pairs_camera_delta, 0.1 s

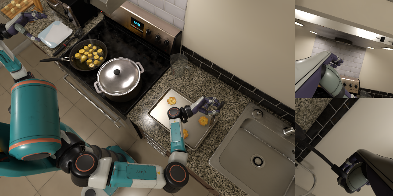R 359 52 948, 91 24 -34, 34 -89 30, 16, tips 15 32 121, 24 62 123, 5 64 122, -8 29 64, -17 31 57. L -487 -324 851, 93 24 28, -26 97 3, 93, tips 15 10 122, 21 -103 119, 4 -105 123, -13 -106 119, -28 -102 98. Camera 2108, -8 -40 -91

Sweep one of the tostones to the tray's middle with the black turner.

R: position x=+0 y=-2 z=+2 rotation rx=-0.8 ry=-0.2 rz=-0.2 grip=-15 thumb thumb_x=+4 thumb_y=+25 thumb_z=-11 index index_x=-3 index_y=-16 index_z=-5 middle middle_x=+0 middle_y=-8 middle_z=-3 ring ring_x=+0 ring_y=+0 ring_z=-1 little little_x=+1 little_y=+0 little_z=+1 | L: position x=+0 y=+0 z=+0 rotation rx=+0.0 ry=+0.0 rz=+0.1
